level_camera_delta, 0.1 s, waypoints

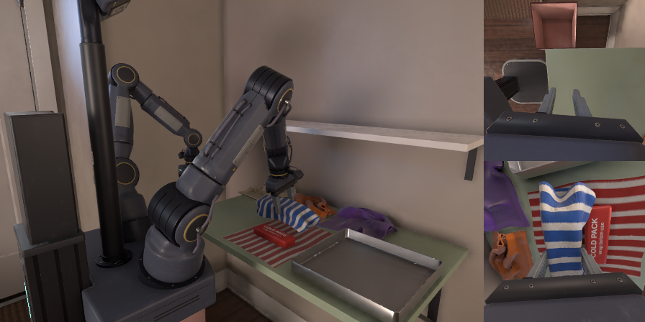R 148 388 1009, 18 97 16, -73 24 -64, 59. L -187 390 1151, 0 100 1, 82 0 58, 33. Base. Camera 489, 0 22 98, 100 1 0

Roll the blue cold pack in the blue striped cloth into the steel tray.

R516501481497500503495 L512500489500505500500 B500501500
